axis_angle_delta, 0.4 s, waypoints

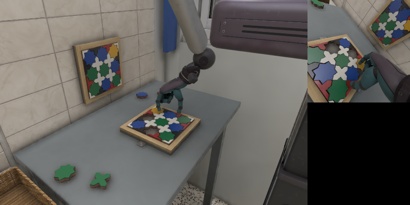R 359 -62 51, 0 1 -100, 93 38 0, 42, tips 16 7 125, 15 85 126, 6 43 73, -10 40 64, -22 39 56. Base. Camera -7 540 449, 52 -71 -47, -81 -59 -1

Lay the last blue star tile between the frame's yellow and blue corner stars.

position: 14.4 -6.8 1.6; rotation: -0.02 0.00 -1.00 11.3; gripper: 4.2; thumb: -0.1 0.1 0.0; index: 0.0 0.1 0.0; middle: 0.0 0.0 0.1; ring: 0.0 0.0 0.2; little: 0.1 0.0 0.3
